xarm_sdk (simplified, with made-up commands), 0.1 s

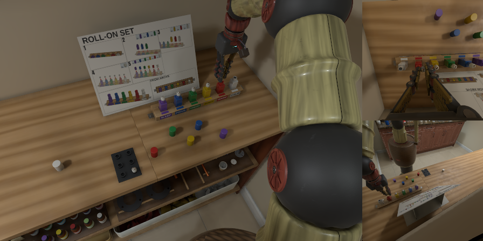R 721 212 134, -1 1 -100, -68 73 1, 13. Base. Camera 11 172 796, 55 14 -82, 33 -94 6
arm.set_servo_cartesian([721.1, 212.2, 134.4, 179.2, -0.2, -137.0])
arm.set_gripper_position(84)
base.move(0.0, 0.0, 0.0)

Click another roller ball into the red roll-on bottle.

arm.set_servo_cartesian([736.7, 205.2, 124.7, 179.7, 0.1, -136.9])
arm.set_gripper_position(46)
base.move(0.1, 0.0, 0.0)
